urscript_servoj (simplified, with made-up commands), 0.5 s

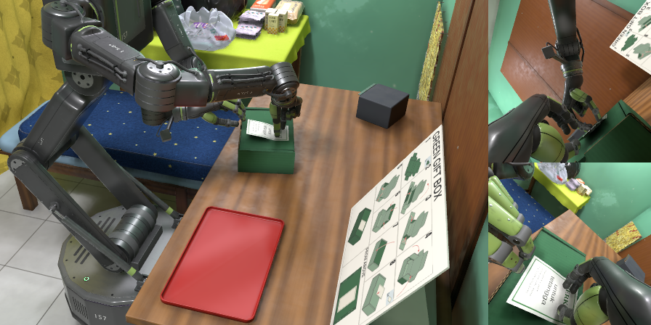R joints 80 27 -89 70 115 -62 -62, 530 -60 884, 1 0 -100, -8 100 0, 25, tips 16 27 124, 23 67 125, 6 67 124, -10 41 63, -22 39 57. L joints 32 -10 -86 88 -64 -110 71, 423 -81 906, 74 38 -55, -57 -7 -82, 14, tips 15 -32 124, 24 -61 125, 6 -61 125, -10 -40 66, -21 -39 59. Torso joints 407. Base. Camera 762 -1261 1615, -21 79 -57, 96 27 2
right: servoj([1.3961, 0.4724, -1.5589, 1.2181, 2.0052, -1.0812, -1.0765])
right: rq_move(189)
right: set_thumb([0.016, 0.027, 0.124])
right: set_index([0.023, 0.067, 0.125])
right: set_middle([0.006, 0.067, 0.124])
right: set_ring([-0.010, 0.041, 0.063])
right: set_little([-0.022, 0.039, 0.057])
left: servoj([0.5654, -0.1708, -1.5002, 1.5292, -1.1170, -1.9172, 1.2313])
left: rq_move(218)
left: set_thumb([0.015, -0.032, 0.124])
left: set_index([0.024, -0.061, 0.125])
left: set_middle([0.006, -0.061, 0.125])
left: set_ring([-0.010, -0.040, 0.066])
left: set_little([-0.021, -0.039, 0.059])
set_torso([0.407])
set_base([0.000, 0.000, 0.0000])

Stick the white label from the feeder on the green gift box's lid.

right: servoj([1.3816, 0.4681, -1.5649, 1.2065, 1.9986, -1.0822, -1.0851])
right: rq_move(183)
right: set_thumb([0.015, 0.026, 0.124])
right: set_index([0.023, 0.068, 0.126])
right: set_middle([0.006, 0.068, 0.124])
right: set_little([-0.021, 0.040, 0.056])
left: servoj([0.5680, -0.1427, -1.4929, 1.5834, -1.1009, -1.9082, 1.2020])
left: rq_move(193)
left: set_thumb([0.015, -0.024, 0.124])
left: set_index([0.024, -0.069, 0.125])
left: set_middle([0.006, -0.069, 0.125])
set_base([0.000, 0.000, 0.0002])
